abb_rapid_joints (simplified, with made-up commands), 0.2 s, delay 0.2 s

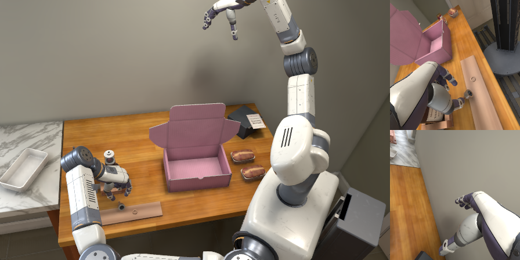R joints 141 51 -86 69 -87 108 -161, 495 -381 1354, 0 0 -100, 100 0 0, 96, tips 15 -12 123, 21 106 124, 4 106 125, -13 107 122, -28 104 102. L joints 81 30 -73 71 116 -98 -77, 547 126 929, -7 5 -100, 55 83 0, 18, tips 15 -24 125, 15 -70 126, 6 -43 74, -10 -40 66, -21 -39 59. Torso joints 613. Base. Camera 60 585 1900, 32 -64 -70, -85 -52 9
T_ROB_R: MoveAbsJ [141.2,50.7,-85.6,68.7,-87.0,107.5,-161.2], v10, fine, tool0;
T_ROB_R: g_MoveTo 96.0;
T_ROB_R: Set_thumb [14.9,-12.0,123.1];
T_ROB_R: Set_index [21.1,105.6,124.2];
T_ROB_R: Set_middle [3.9,106.3,125.3];
T_ROB_R: Set_ring [-12.6,106.7,121.6];
T_ROB_R: Set_little [-28.1,104.4,102.2];
T_ROB_L: MoveAbsJ [81.5,30.1,-73.2,70.9,116.5,-98.1,-77.2], v10, fine, tool0;
T_ROB_L: g_MoveTo 17.8;
T_ROB_L: Set_thumb [15.3,-23.8,124.6];
T_ROB_L: Set_index [15.1,-70.0,125.6];
T_ROB_L: Set_middle [6.1,-43.3,74.5];
T_ROB_L: Set_ring [-9.8,-40.0,66.0];
T_ROB_L: Set_little [-21.5,-39.1,59.5];
Set_torso [613.0];
Set_base [0.0,0.0,0.0];

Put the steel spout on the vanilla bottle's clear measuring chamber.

T_ROB_L: MoveAbsJ [81.8,26.1,-75.3,64.2,117.2,-103.9,-76.0], v150, fine, tool0;
T_ROB_L: g_MoveTo 18.0;
T_ROB_L: Set_thumb [15.4,-23.6,124.6];
T_ROB_L: Set_index [14.9,-70.3,125.6];
T_ROB_L: Set_middle [6.8,-43.2,74.3];
T_ROB_L: Set_ring [-9.8,-40.1,66.7];
T_ROB_L: Set_little [-21.1,-38.4,59.5];
Set_base [0.1,0.0,0.0];
